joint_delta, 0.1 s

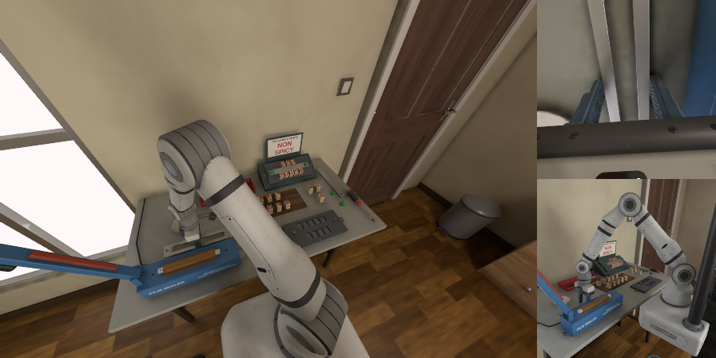R joints -34 39 113 0 28 123, 468 276 15, 1 1 -100, -100 -2 -1, 51. Torso joints 486. Base. Camera 2 123 724, 70 -24 -67, -33 -94 0

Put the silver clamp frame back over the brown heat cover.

R500461501500537500490 B500500500
